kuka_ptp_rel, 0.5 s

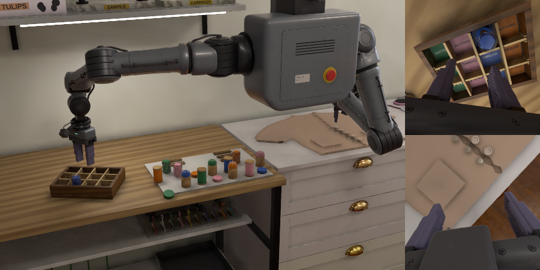R joints -23 11 14 135 62 -90 -28, 307 -470 149, 36 -31 -88, -64 -77 0, 94. L joints 91 79 -113 78 -68 5 30, 398 622 130, 1 0 -100, 87 50 1, 50. Torso joints 488. Camera -1267 833 812, 87 -35 -35, -38 -92 -2

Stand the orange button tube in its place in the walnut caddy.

L: PTP_REL {A1 -2.49, A2 -0.88, A3 3.79, A4 20.06, A5 -1.27, A6 -7.93, A7 14.58}
